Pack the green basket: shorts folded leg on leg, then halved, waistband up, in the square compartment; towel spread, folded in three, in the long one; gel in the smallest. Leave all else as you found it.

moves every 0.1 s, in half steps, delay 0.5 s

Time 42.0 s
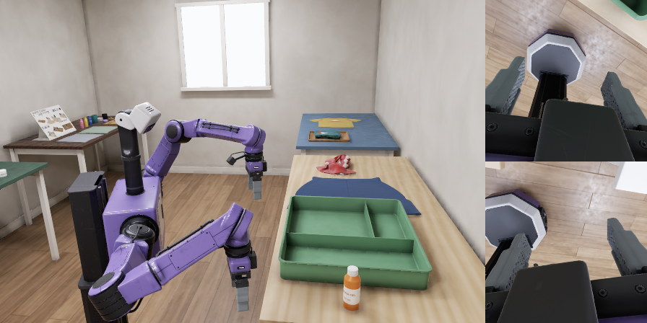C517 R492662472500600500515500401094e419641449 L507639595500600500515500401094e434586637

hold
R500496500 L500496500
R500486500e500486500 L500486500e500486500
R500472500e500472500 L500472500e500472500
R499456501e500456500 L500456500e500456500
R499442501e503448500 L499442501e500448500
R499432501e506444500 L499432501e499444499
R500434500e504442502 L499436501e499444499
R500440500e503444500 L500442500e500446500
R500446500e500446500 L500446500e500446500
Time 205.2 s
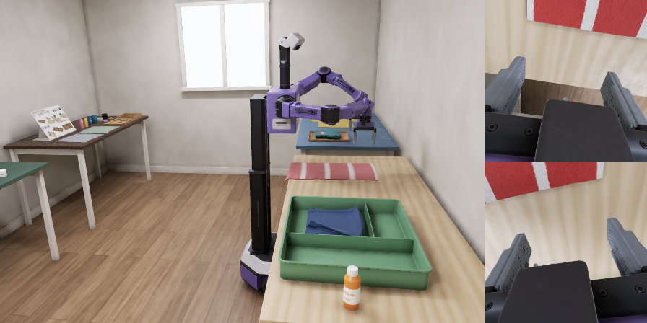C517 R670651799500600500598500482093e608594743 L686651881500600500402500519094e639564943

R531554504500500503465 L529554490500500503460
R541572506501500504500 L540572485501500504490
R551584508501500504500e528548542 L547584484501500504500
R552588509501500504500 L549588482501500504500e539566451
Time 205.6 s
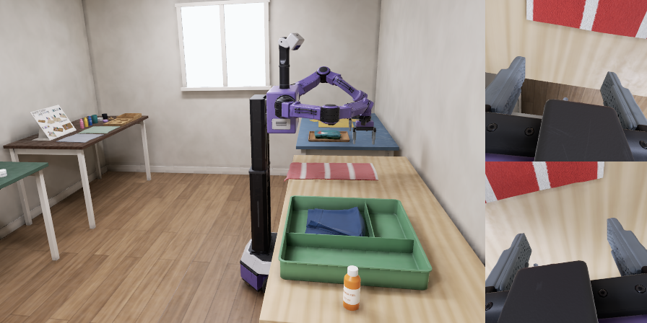C517 R670651800500600500598500482093e608594743 L685650881500600500402500519094e639564943

R552588509501500504500 L549588482500500503500e535568449
R551588508501500504500 L547588484500500503500e532574446
R551586508501500504500 L547588484500500503500e526574443
R551584508 L546586482500500503500
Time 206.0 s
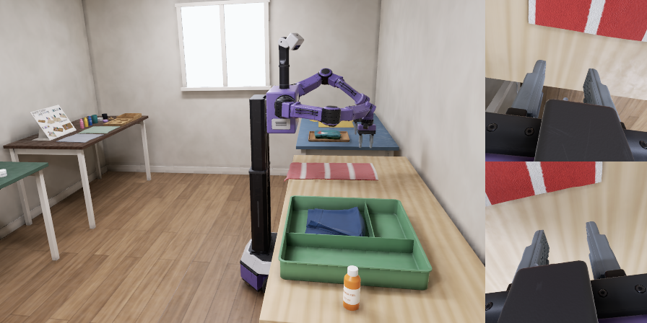C517 R673656800499600500598501482047e611597746 L688656880499600500402499519048e643567939

R544572506500500503500 L540574485500500503500
R534556504 L532558487
R520534504 L519532494
L507514496
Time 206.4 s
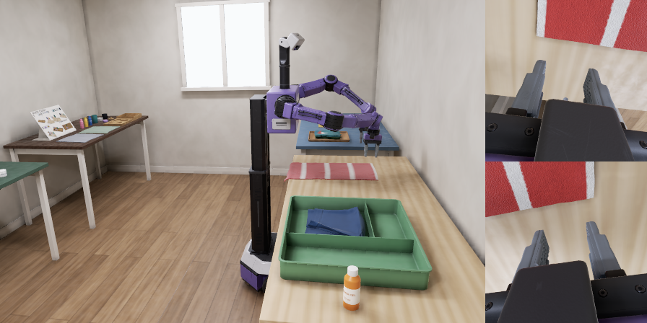C517 R683672802495600501598505482047e616606755 L697672877495600501402495519048e649578930

L501502499
L500500500500500500500
L500500500
hold
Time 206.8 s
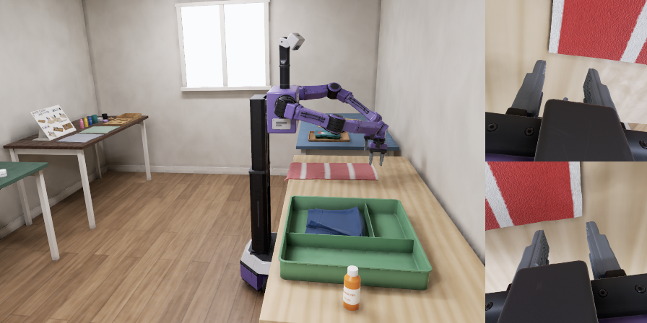C517 R690685803492600501598508482047e620612766 L704685874493600502402493519048e652590921

hold
R500510500 L500510500500500500497
R499524499 L499524499500500500497
R497544500 L497544500
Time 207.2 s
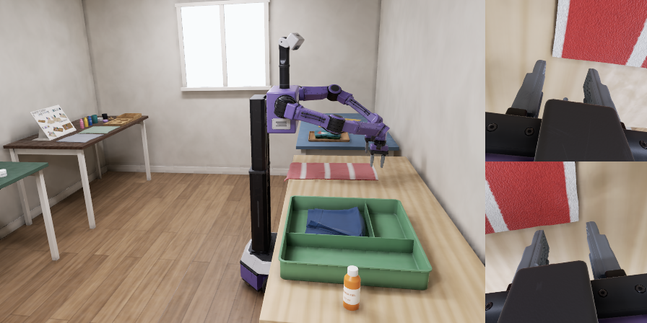C517 R691687803493600501598507482047e621613769 L705687873493600501402493519048e652592919

R497558500 L497558500
R499566501 L499566501
R499568499e496536528 L497568500
R499560501 L497560500
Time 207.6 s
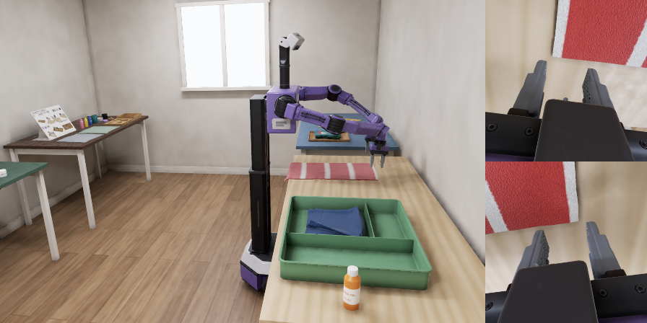C517 R692687803493600501598507482047e621613769 L706687873493600501402493519045e652592919

R499546499 L499546499
R499526501 L499528499
R499512499
hold
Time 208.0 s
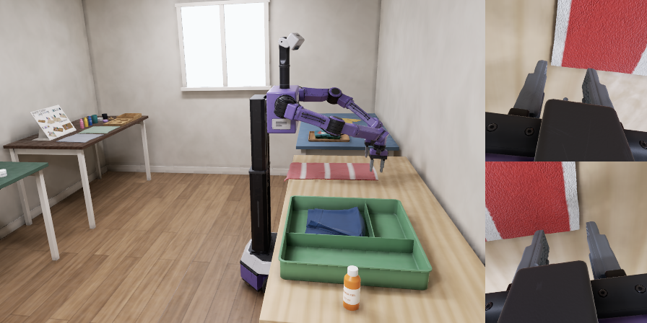C517 R691696803493600501598507482047e621616772 L705696873493600501402492519045e652598916

R500500500
hold
hold
R500502500 L500500500
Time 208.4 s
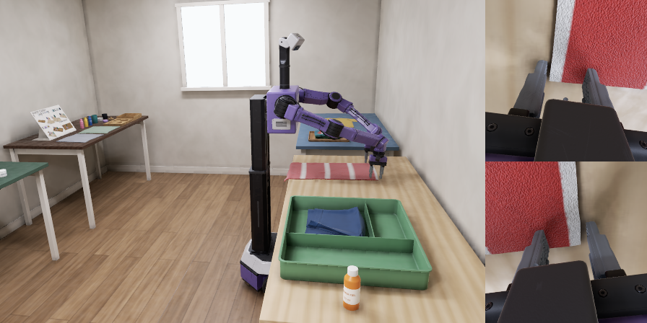C517 R691705803493600501598507482047e620621776 L705704873493600501402493519045e651604913

R500504500 L500502500
R500506500 L500504500
R499506501 L500506500
R499508501 L500508500
R497508500 L500508500
R499508499 L500508500
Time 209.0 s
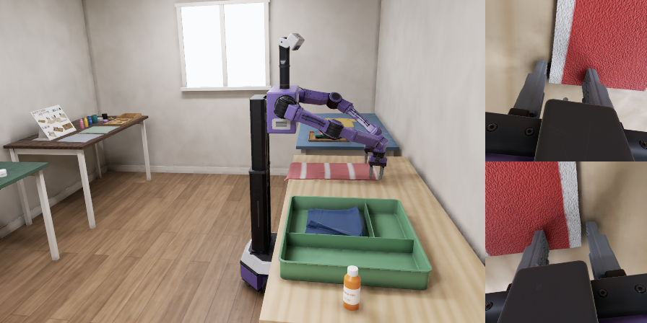C517 R691705803493600501598507482047e620621776 L705705873493600501402493519045e651604913

L499508501
L499510501
hold
R499506499501502501493 L497508500501500501496
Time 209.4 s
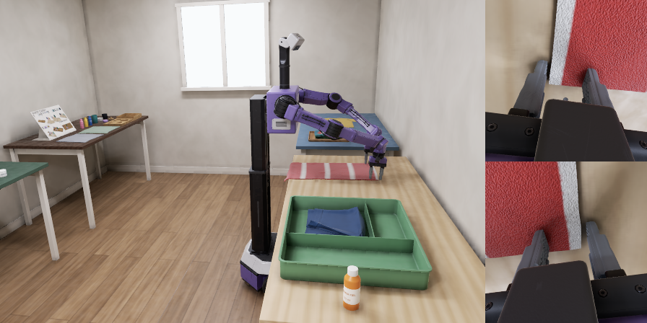C517 R691706803493600501598507482047e620621777 L705706873493600501402493519045e651605913

R497506500501502504500 L496506501500500503500
R494506500501502504487 L493506501501500504493
R493506501500500506500 L491508502500500506500
R492508500500500506494 L491506502501500507495
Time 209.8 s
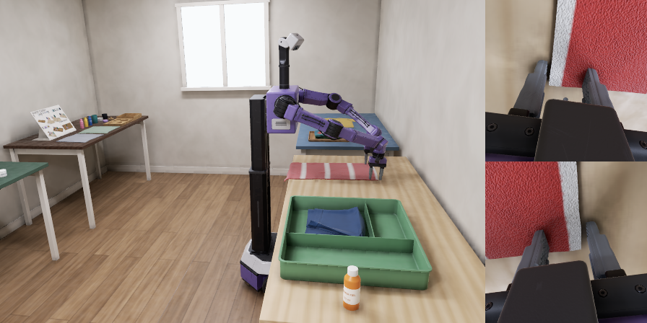C517 R691706803493600501598507482047e620621777 L705706873493600501402493519045e651606912

R490506501 L489506502
R490506501501500504494 L489506502501500507494
R487506501501500507500 L486508502501500507500
R489506502501500507495 L489506502501500507494
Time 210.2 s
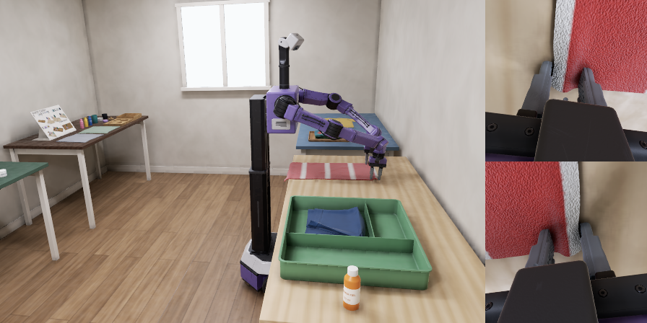C517 R690706803492600502598508481034e620622778 L704706873493600501402493519034e651606912

R489506502501500507500 L487506501501500507500
R490506501500500506494 L489506502501500507494
R490506501501500507500 L489508502
R490506501501500504494 L489506502501500504494
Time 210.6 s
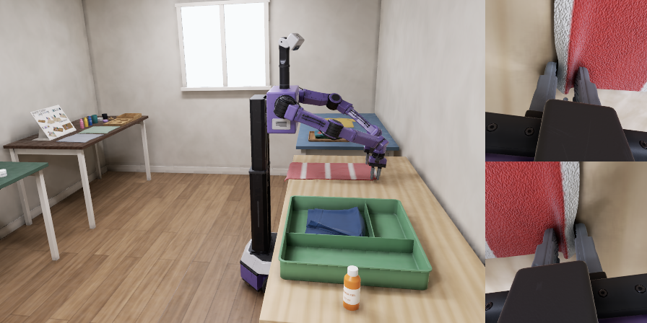C517 R690706803490600502598510481023e620621778 L704706873490600502402490519024e651606912

R487506501501500504494 L487506504501500504494
R487506501 L487508504
hold
R494506500500500500500 L494506503
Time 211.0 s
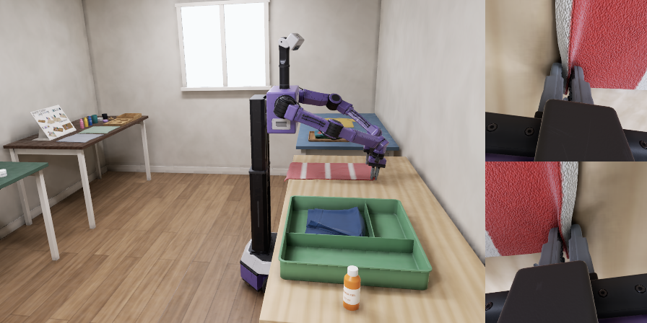C517 R688706803487599503597513481012e621622779 L702706874487599502403487519012e651606912

L496506501
hold
hold
L499508501
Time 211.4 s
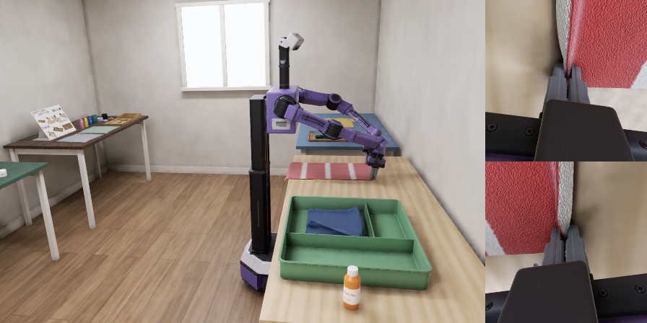C517 R686706804485599503597515481006e620622778 L701706874485599502403485518007e651606912

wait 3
R501502499 L499502501501500499500
R504496499497500497500 L501496501502500496500
R511492498496500490500 L508492500499500490500
R519488497495500483500 L517488498498500483500
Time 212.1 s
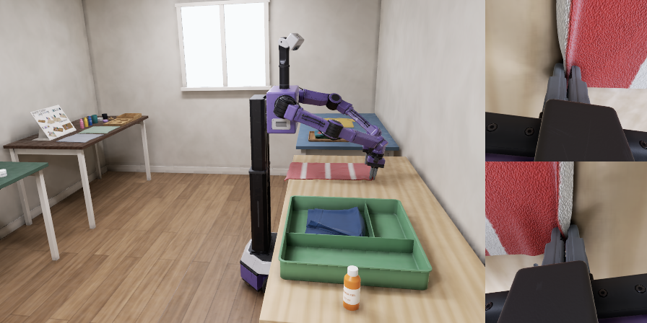C517 R686706804485599503597515482006e620622777 L700706874485599502403485518007e651606912

R524488494497500479500 L526490495497500479490
R530492494497500476500 L530492494495500477500
R534498493497500476490 L536498494494500476500
R540500493497500476500 L540500493494500476500
R543500493497500476500 L541500492495500474500
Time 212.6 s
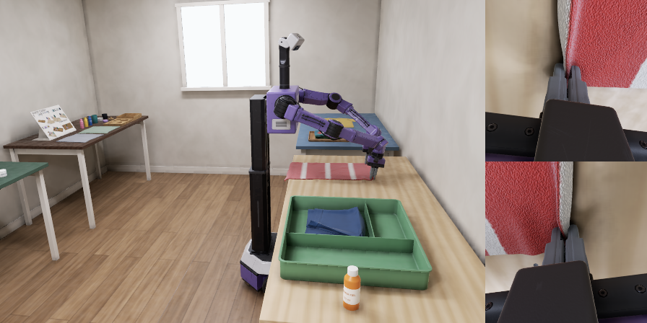C517 R687706804487599502597514481006e620621776 L701706874487599503403487518006e651605913

R543498493497500476500 L541500492497500476500
R540500493495500477500 L539500492497500476500
R537498493495500480500 L536498492495500480500
R531500496496500484500 L533498494496500484500
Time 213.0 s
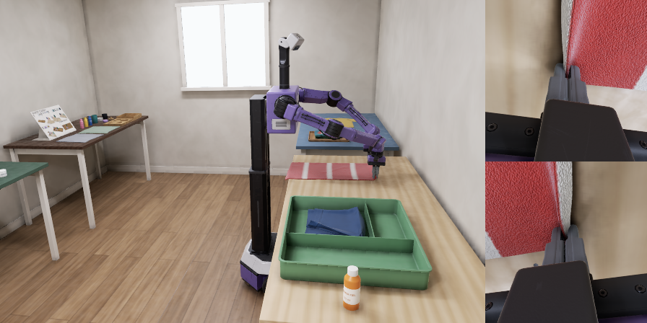C517 R691704802499600500598501481005e619620771 L705704873499600500402499518005e651601915

R526498495498500489500e500506506 L526498495498500489500
R516496496 L517496498
R509490498 L510490499
R500480500 L501480499
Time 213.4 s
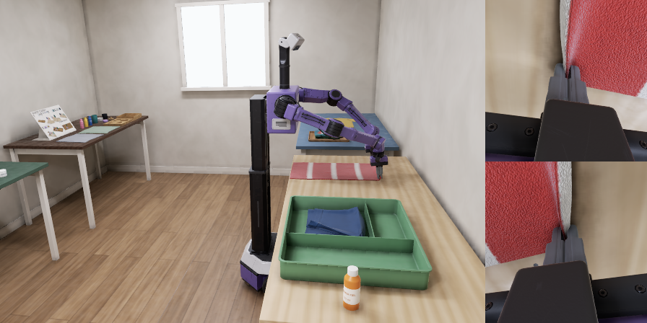C517 R698704801512599498597487481005e620619771 L712704872513599498403513518005e652600914

R493470501 L493470501
R486458502 L486458502
R479452503 L480452505
R473446503 L473446506e499446531
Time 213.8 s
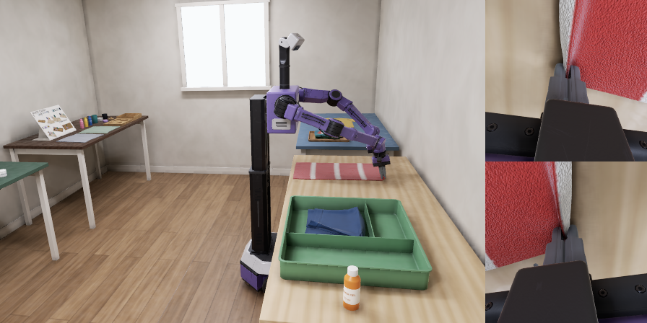C517 R703704801519598496596480482005e620619772 L716704871520598496404520518005e652600914

R467448506e488476454 L467446506e497446535
R462448505e484478453 L461448508
R456452508 L456452508
R451454509 L449456509
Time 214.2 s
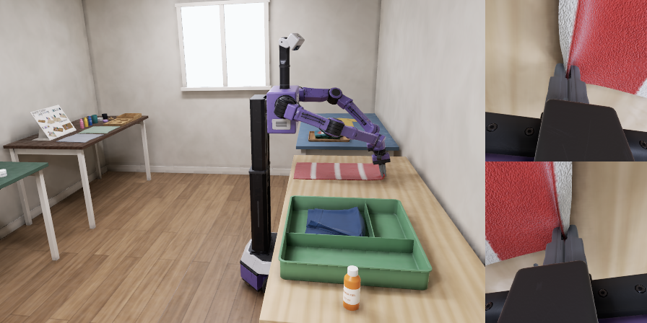C517 R702700801520598496596480482005e620617769 L716700871521598496404521518005e652596915

R446460509 L444460510
R440470512 L440468509
R437476512e478486461 L439476510
R437488512 L437488512
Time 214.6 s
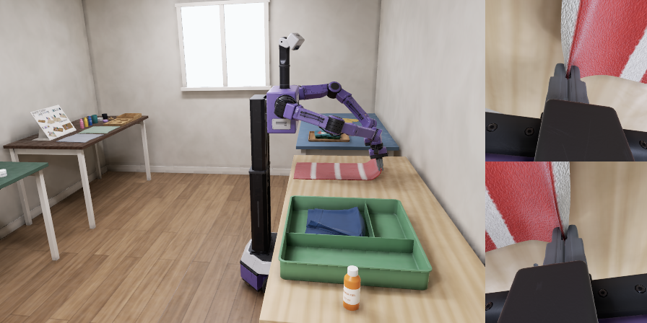C517 R698692801520598496596479482005e618612761 L712692872521598496404521518005e651586920

R442494510 L440494512
R449500509 L447500511e491478514
R459502508 L459504508
R473504506 L474504505
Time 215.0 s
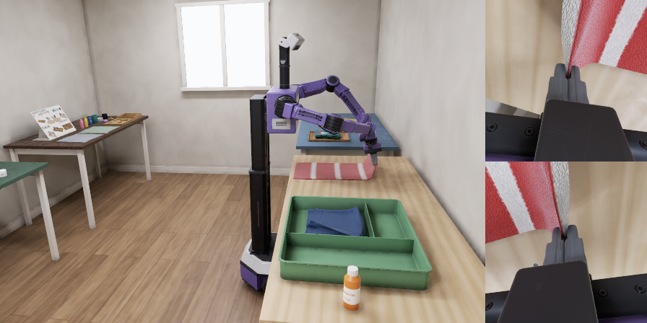C517 R690685803520598496596479482005e615608754 L704685874521598496404521518005e649576925

hold
hold
hold
hold
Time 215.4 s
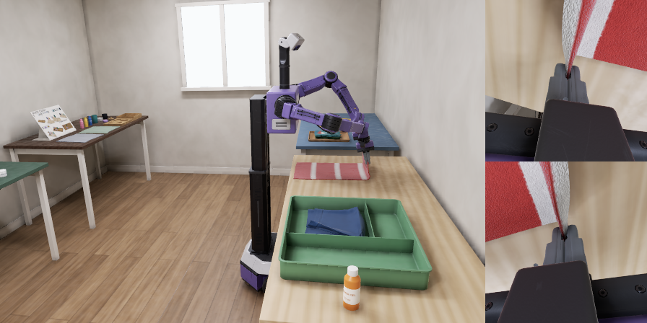C517 R678682805520598496596479482005e611607749 L692682876521598496404521518005e647570927

hold
B494500500
B481500500
B465500501
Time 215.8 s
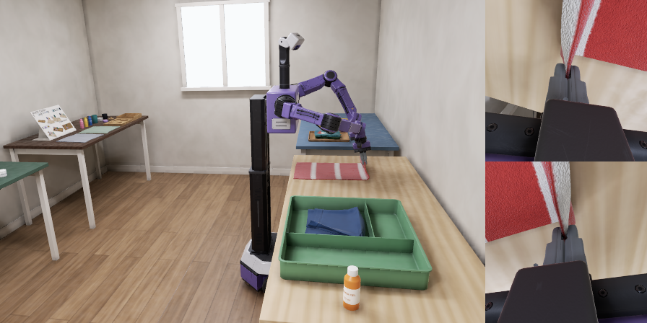C517 R675683806520598496596480482005e610606748 L689683876520598496404521518005e646569928

B451500501
B444500502
B444500502
B451500502
